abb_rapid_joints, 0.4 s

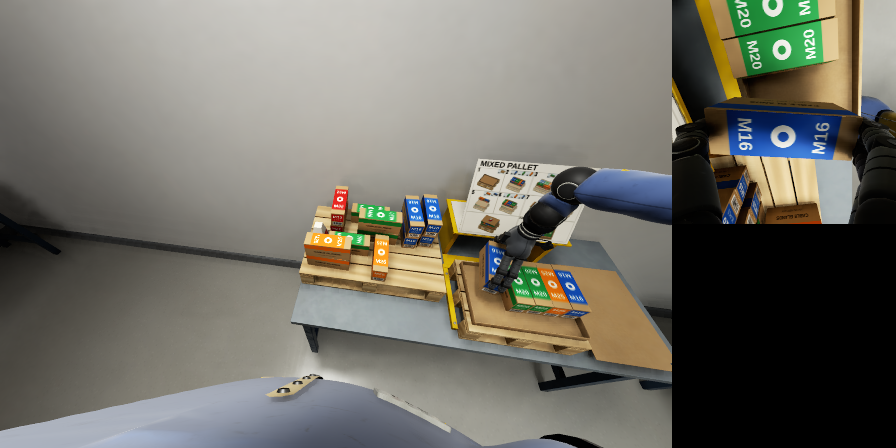R joints 97 61 -122 106 -64 -4 -36, 672 -461 257, 1 1 -100, -98 19 0, 152, tips 0 -100 171, 15 98 173, -15 97 173. Torso joints 901. Base. Camera 133 7 992, 63 13 -77, 20 -98 -1
MoveAbsJ [97.1,60.6,-121.7,106.1,-64.1,-3.8,-35.6], vmax, fine, tool0;
g_MoveTo 152.3;
Set_thumb [0.0,-99.8,171.2];
Set_index [15.2,97.7,173.3];
Set_middle [-15.2,97.3,173.2];
Set_torso [900.9];
Set_base [0.0,0.0,0.0];

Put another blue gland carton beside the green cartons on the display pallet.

MoveAbsJ [98.7,64.2,-122.2,105.9,-65.3,-3.2,-52.5], vmax, fine, tool0;
Set_thumb [0.0,-86.0,177.4];
Set_index [15.2,86.8,178.1];
Set_middle [-15.2,86.2,178.1];
